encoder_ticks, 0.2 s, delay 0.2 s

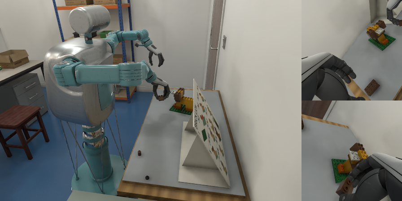R joints 104 11 -105 110 51 -68 84, 453 62 122, 1 0 -100, 89 46 1, 26, tips 15 25 124, 21 66 125, 4 66 126. L joints 94 104 -73 137 87 -62 21, 373 370 222, 0 0 -100, -97 26 0, 43, tips 15 -18 124, 21 -76 125, 4 -76 125. Torso joints 269. Base. Camera 602 -991 659, -18 87 -47, 98 18 -4
3233,2171,858,3303,2632,1277,3007,26,15,25,124,21,66,125,4,66,126,3114,3234,1213,3605,3039,1345,2284,43,15,-18,124,21,-76,125,4,-76,125,269,0,0,2048

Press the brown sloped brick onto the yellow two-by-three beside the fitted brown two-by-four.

3283,2197,914,3199,2815,1404,2681,11,17,48,118,21,51,121,4,57,123,3114,3234,1213,3604,3039,1345,2283,43,15,-17,124,21,-75,125,4,-76,125,269,0,0,2048
